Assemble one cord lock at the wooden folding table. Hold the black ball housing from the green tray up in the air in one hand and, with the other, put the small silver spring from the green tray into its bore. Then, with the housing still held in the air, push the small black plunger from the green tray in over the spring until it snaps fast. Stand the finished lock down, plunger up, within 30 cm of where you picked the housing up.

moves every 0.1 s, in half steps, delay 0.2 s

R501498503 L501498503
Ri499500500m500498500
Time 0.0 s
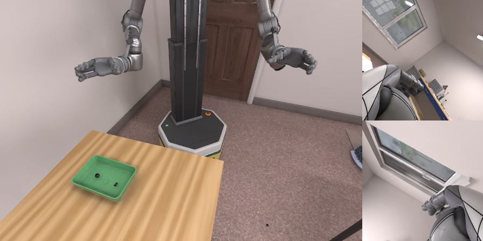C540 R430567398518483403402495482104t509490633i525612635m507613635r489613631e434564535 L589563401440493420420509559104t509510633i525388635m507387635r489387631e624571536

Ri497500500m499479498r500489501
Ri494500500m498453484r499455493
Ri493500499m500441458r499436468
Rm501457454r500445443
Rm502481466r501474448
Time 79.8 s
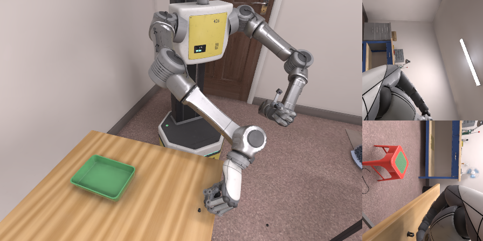C540 R513636317426567494508501400000t519544622i519557624m507548574r489545566e486566400 L578593377431438462451500587000t517461634i517439635m507451568r489453560e648597478

R498498504 L499500502t501465483
R496498503 L497500501t501465483
Lt501465483
Rt500502499 Lt501465483
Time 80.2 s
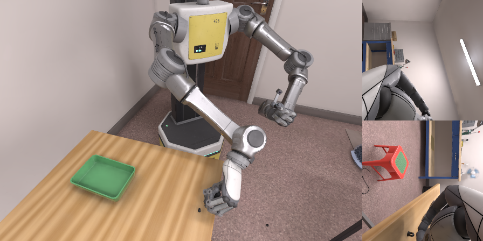C540 R513636317426567494508501400000t519545622i520557624m507548574r489545566e486566400 L578593377431438462451500587000t517461634i517439635m507451568r489453560e648597478

Lt501465483
Lt501465483
Lt501465483
Lt501465483
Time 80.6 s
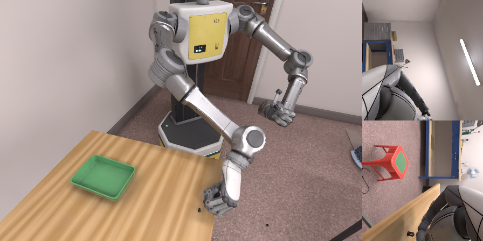C540 R513636317426567494508501400000t519544622i520557624m507548574r489545566e485566400 L577593377431438462451500587000t517461634i517439635m507451568r489453560e648597478

Lt501465483
Lt501465483
Lt501465483
Lt501465483
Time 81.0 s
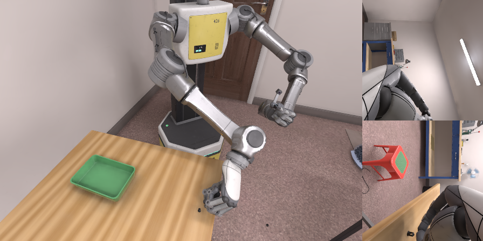C540 R513636317426567494508501400000t519544622i520557624m507548574r489545566e485566400 L577593377431438462451500587000t517461634i517439635m507451568r489453560e648597478

Lt501465483
Lt501465483
Lt501465483
Lt501465483
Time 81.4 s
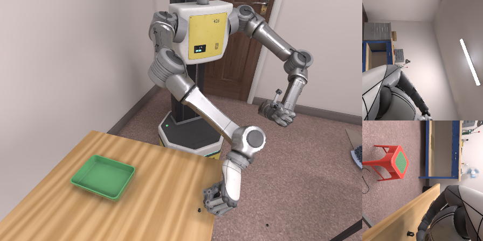C540 R513636317426567494508501400000t519544622i520557624m507548574r489545566e485566400 L577593377431438462451500587000t517461634i517439635m507451568r489453560e648597478

Lt501465483
Lt501465483
Lt501465483
R499500502498500499500 Lt501465483
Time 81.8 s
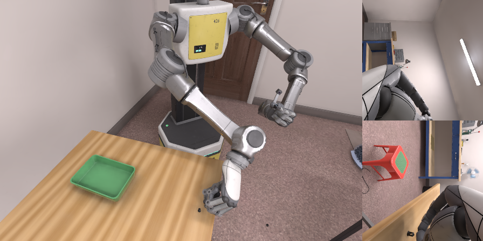C540 R513636317426567494508501400000t519544622i520557624m507548574r489545566e485566400 L577593377431438462451500587000t517461634i517439635m507451568r489453560e648597478

R497506501496502500500 Lt501465483
R496512500496502500500 Lt501465483
R496516498494500499500 Lt501465483
R495518497494500499500 Lt501465483
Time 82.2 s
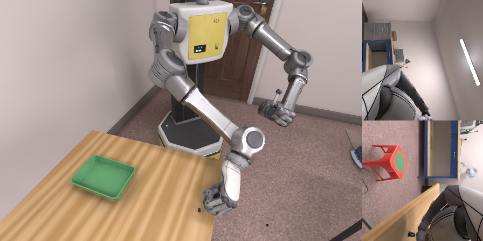C540 R513637317426567494507499400000t519544622i520557624m507548574r489545566e485567400 L577593377431438462451500587000t517461634i517439635m507451568r489453560e648597478

R492514498494500499500 Lt501465483
R492508498i500498499 Lt501465483
R491502500 Lt501465483
R490498502 Lt501465483
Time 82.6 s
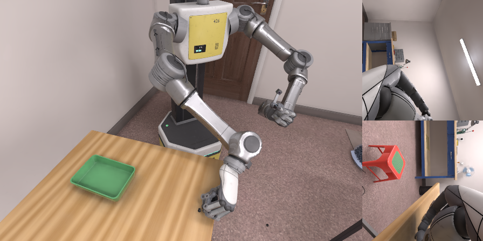C540 R511641316426567491507495400000t519544622i520557624m507548574r489545566e485570401 L577593377431438462451500587000t517461634i517439635m507451568r489453560e648597478

R489496503 Lt501465483
R490496502 Lt501465483
R490496502 Lt501465483
R492494503 Lt501465483
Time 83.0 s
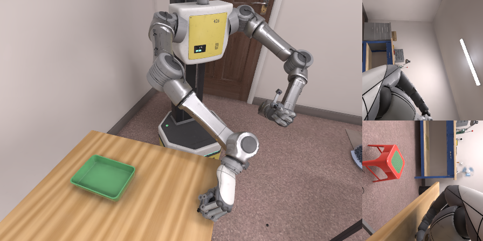C540 R510641316426567491508495400000t519544622i520557624m507548574r489545566e484570400 L577593377431438462451500587000t517461634i517439635m507451568r489453560e648597478

R492492503 Lt501465483
R496490503 Lt501465483
R501490503i500499499 Lt501465483
R503490504t500501499 Lt501465483
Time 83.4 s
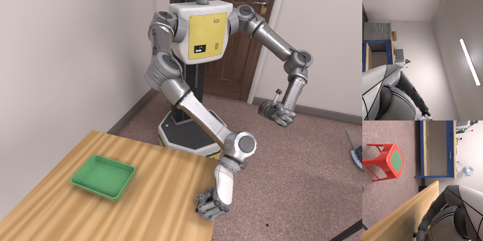C540 R508640315426567491507495400000t519544622i520557624m507548574r489545566e482570400 L577593377431438462451500587000t517461634i517439635m507451568r489453560e648597478

R501492503t500497499i500503499m500500502r500499502 Lt501465483
Rt499492500i499508500r500499504 Lt501465483
Rt499490500i499510500m499500502r500499505 Lt501465483
Rm499500502 Lt501465483
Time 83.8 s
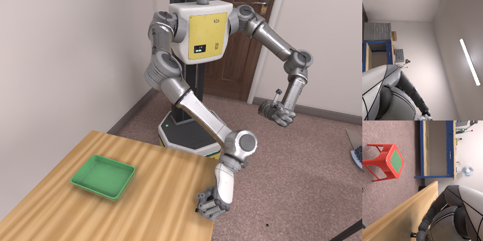C540 R508639316426567491507495400000t518543621i520559623m507548575r489544567e482569400 L577593377431438462451500587000t517461634i517439635m507451568r489453560e648597478

Rm500500502 Lt501465483
Rt500499500m500500502 Lt501465483
Rm500500502 Lt501465483
Rm500500502 Lt501465483
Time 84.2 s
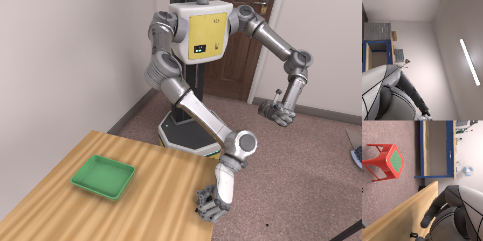C540 R508639316426567491507495400007t517534622i519568623m507547578r489543571e482569400 L577593377431438462451500587000t517461634i517439635m507451568r489453560e648597478

Rt500501500m500500502 Lt501465483
Lt501465483
Lt501465483
Lt501465483
R499498502 Lt501465483
R496500503500498500500 Lt501465483
R494504503500496500500 Lt500465483
R492506503499494502500 Lt500465483
R492506503499492502500 Lt500465483
